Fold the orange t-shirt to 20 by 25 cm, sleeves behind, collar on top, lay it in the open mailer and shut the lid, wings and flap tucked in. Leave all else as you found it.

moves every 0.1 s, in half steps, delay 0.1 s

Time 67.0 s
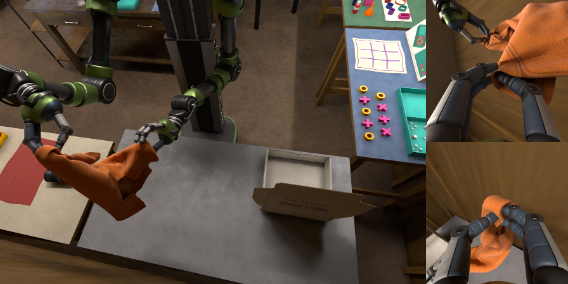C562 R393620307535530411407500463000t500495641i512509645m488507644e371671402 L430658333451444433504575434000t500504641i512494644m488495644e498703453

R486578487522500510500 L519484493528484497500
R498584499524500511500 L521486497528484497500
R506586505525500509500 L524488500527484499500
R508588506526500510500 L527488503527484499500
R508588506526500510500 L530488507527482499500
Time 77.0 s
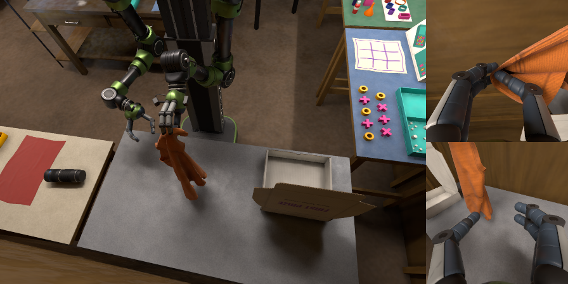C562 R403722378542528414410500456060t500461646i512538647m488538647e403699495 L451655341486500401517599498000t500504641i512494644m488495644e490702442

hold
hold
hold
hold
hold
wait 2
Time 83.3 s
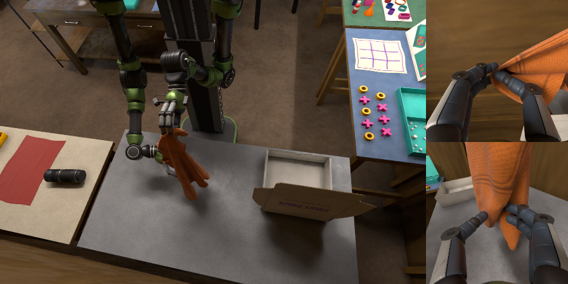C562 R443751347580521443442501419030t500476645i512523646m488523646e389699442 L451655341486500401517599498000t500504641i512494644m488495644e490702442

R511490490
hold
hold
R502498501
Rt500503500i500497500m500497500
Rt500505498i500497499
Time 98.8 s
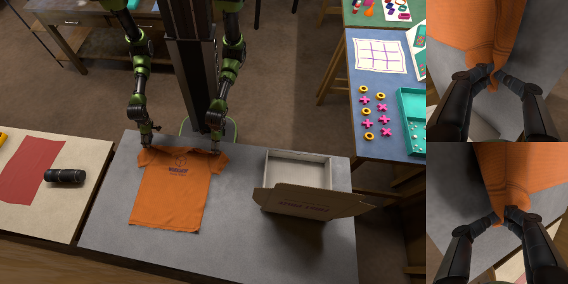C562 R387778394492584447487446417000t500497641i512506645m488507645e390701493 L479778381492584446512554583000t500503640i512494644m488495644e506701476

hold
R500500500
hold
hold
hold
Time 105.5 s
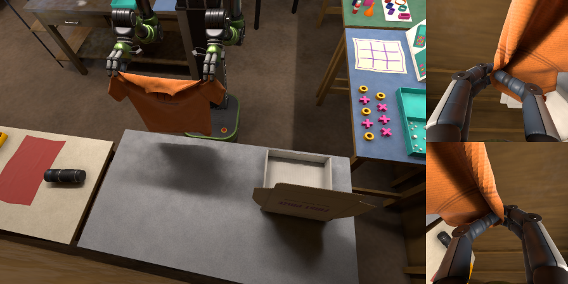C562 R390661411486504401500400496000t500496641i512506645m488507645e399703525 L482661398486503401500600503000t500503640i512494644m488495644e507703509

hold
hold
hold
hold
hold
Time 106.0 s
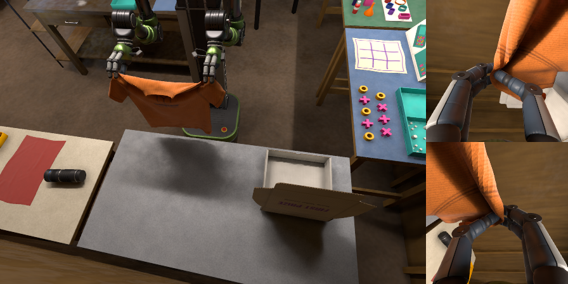C562 R390662409486504401500400496000t500496641i512506645m488507645e399703525 L481662396486504401500600504000t500503640i512494644m488495644e507703510

R500498504 L500498504
hold
hold
hold
hold
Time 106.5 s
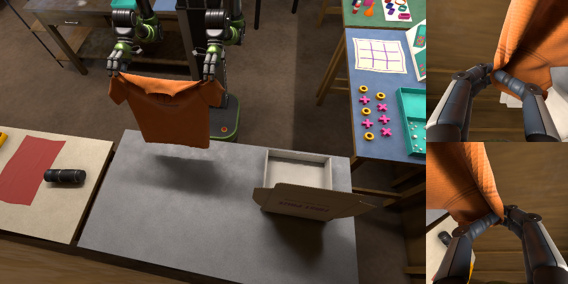C562 R390662410486504401500400496000t500496641i512506645m488507645e399703526 L481662397486503401500600503000t500503640i512494644m488495644e507703510

hold
hold
R501498503
hold
hold
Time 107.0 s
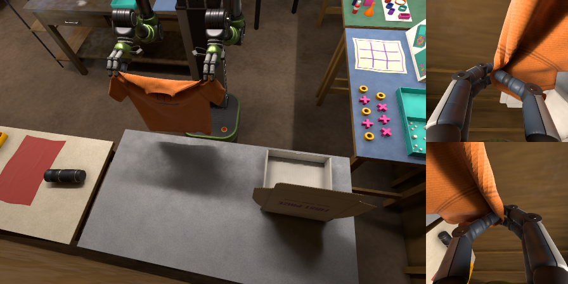C562 R390662410486504401500400496000t500496641i512506645m488507645e399703526 L481661397486503401500600503000t500503640i512494644m488495644e507703510

hold
hold
hold
hold
hold
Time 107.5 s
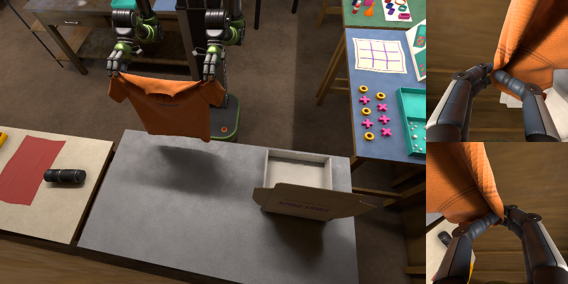C562 R390662410486504401500400496000t500496641i512506645m488507645e399703526 L481661397486503401500600503000t500503640i512494644m488495644e507703510

R499508502 L500508500
R500518500502500501500 L501520498503500499500
R498534499503500499500 L502536496
R500546496505500498500 L501548494505500498500
R497558488507500499500 L500560485507500499500
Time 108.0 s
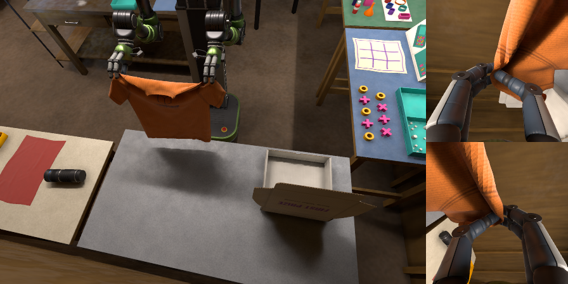C562 R390664410486505401500400495000t500496641i512506645m488507645e399703527 L481664397486504401501600504000t500503640i512494644m488495644e507703511

R497566477507500499500 L498566475510502498500
R495570467510500498500 L496572465512500499500
R494572460512500499500 L494572460512500499500
R493566453514500498500 L493568453513500499500
R493564448514500498500 L493564448514500498500
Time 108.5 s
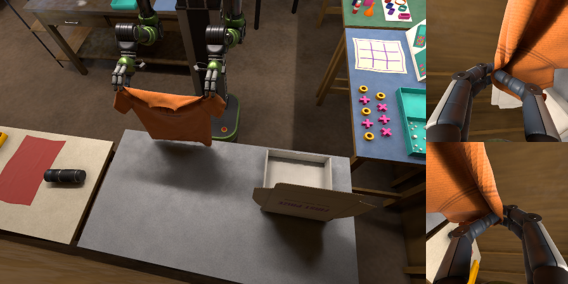C562 R389678405486511402498401489000t500496641i512506645m488507645e399703529 L481678391486511402502599511000t500503640i512494644m488495644e507703512

R492560446516500499500 L492560446516500499500
R493558444516500499500 L493558444517500497500
R493556442517500497500 L493556444517500497500
R492556441517500497500 L493556442517500497500
R492556441517500497500 L492556441518500499500
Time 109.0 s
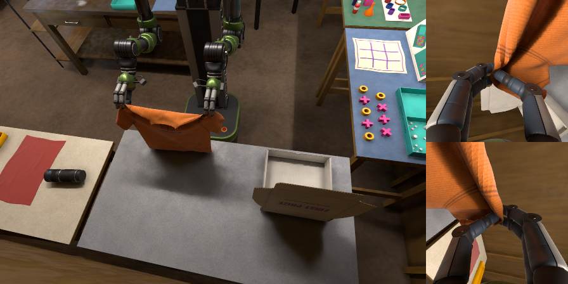C562 R388691393486522403497402479000t500496641i512506645m488507645e398703519 L479691379486522403503598521000t500503640i512494644m488495644e505703503

R492556441519500498500 L492556441518500499500
R492556441518500499500 L492556441518500499500
R492556441518500499500 L492556441517500497500
R492556441519500498500 L492554441517500497500
R492554441519500498500 L492554441519500498500
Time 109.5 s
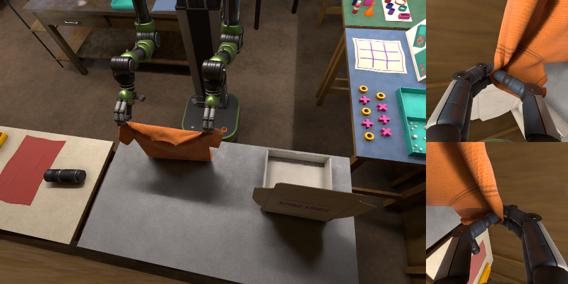C562 R386704380486534407495406467000t500496641i512506645m488507645e397700507 L477704367486534407505594533000t500503640i512494644m488495644e502700491

R492554441519500498500 L492554441519500498500
R492554441519500498500 L492556441519500498500
R492554441519500498500 L492556441519500498500
R492554441517500497500 L493554442519500498500
R494550447517500497500 L494550447517500497500
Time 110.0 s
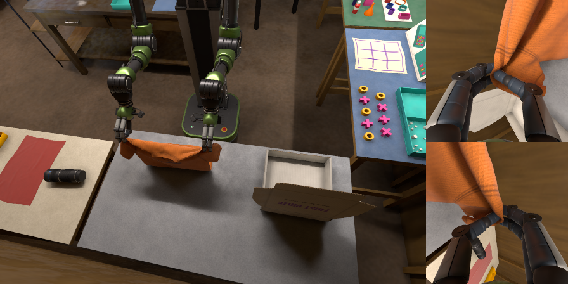C562 R384716367487546412494411455000t500496641i512506645m488507645e396695493 L475716354487546412507589545000t500503640i512494644m488495644e500695477

R493546453514500498500 L494544451516500499500
R495534463512500499500 L495534463512500499500
R496526474510500498500 L497524472509500500500
R498514486 L499514487
hold
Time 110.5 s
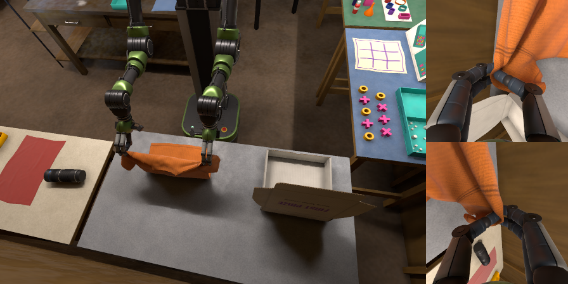C562 R382725358488554417492416446000t500496641i512506645m488507645e395689481 L474725344488554417508584554000t500503640i512494644m488495644e497688466

hold
hold
hold
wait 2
L500498500
hold
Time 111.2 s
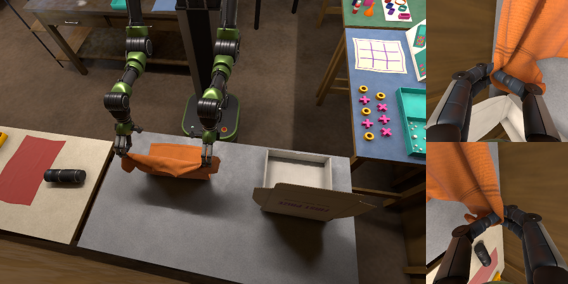C562 R382726357488556418491417445000t500496641i512506645m488507645e395688479 L474726343488555418508583555000t500503640i512494644m488495644e497687464

R501496503
hold
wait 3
B501500500
R500498504 L500498504
L501498507 B502500500
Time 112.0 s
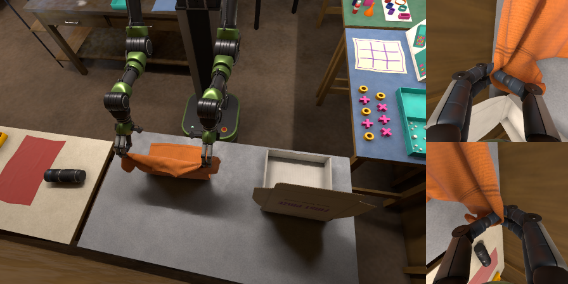C562 R382726356488556418491417445000t500496641i512506645m488507645e395688479 L474726343488555418508583555000t500503640i512494644m488495644e497687464

R501498507 B503500500
R502498510 L502498510 B503500500
R501500512 L501498512 B503500500
R502498514 L502498514 B504500500
R501498516 L501498516 B505500500
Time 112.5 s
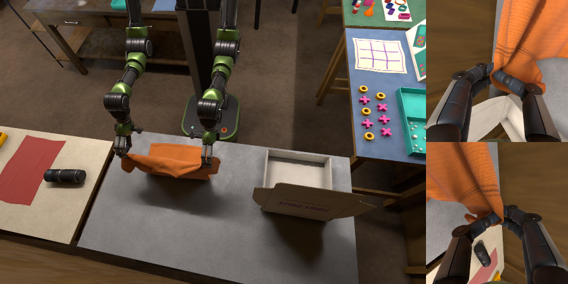C562 R382726356488556418491417445000t500496641i512506645m488507645e395688479 L474726342488555418508583555000t500503640i512494644m488495644e497688464

R502498519 L501500516 B506500500
R502498519 L502500519 B507500500
R502498519 L502498519 B507500500
R502500521 L503498521 B507500500
R503498523 L503498523 B508500500
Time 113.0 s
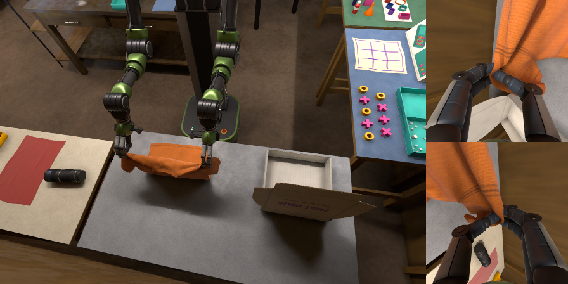C562 R382726356488556418491417445000t500496641i512506645m488507645e394690478 L474726342488555418508583555000t500503640i512494644m488495644e497690463

R504498526 L504498526 B509500500
R504498526 L504498526 B509500500
R503500528 L505498528 B509500500
R504498530 L504498530 B510500500
R504498530 L504498530 B511500500
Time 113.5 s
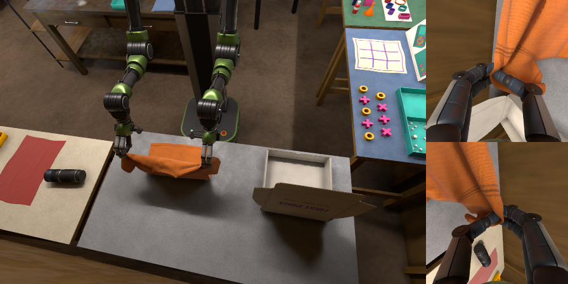C562 R382726356488556418491417445000t500496641i512506645m488507645e394692478 L474726342488555418508583555000t500503640i512494644m488495644e497692463

R505498533 L504500530 B512500500
R505498533 L505500533 B512500500
R504500535 L504498535 B512500500
R504498535 L505498537 B513500500
R505498537 L505496537 B513500500
